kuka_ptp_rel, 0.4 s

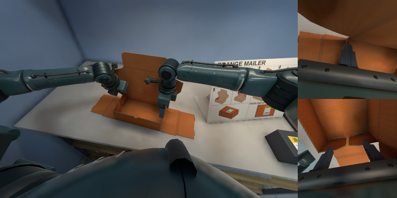R joints 86 11 -96 88 87 -84 -9, 437 16 88, -1 0 -100, 100 -7 -1, 78. L joints 77 60 -90 115 58 -66 56, 495 243 90, 45 -5 -89, -10 -100 0, 0. Torso joints 431. Base. Camera 105 16 507, 66 14 -74, 21 -98 0

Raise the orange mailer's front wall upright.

R: PTP_REL {A1 -0.90, A2 -0.30, A3 -0.43, A4 -0.88, A5 -0.67, A6 0.63, A7 -0.44}
R: GRIP(79.5)
L: PTP_REL {A1 0.00, A2 -0.12, A3 -0.01, A4 -0.32, A5 0.17, A6 0.09, A7 -0.21}
L: GRIP(0.2)
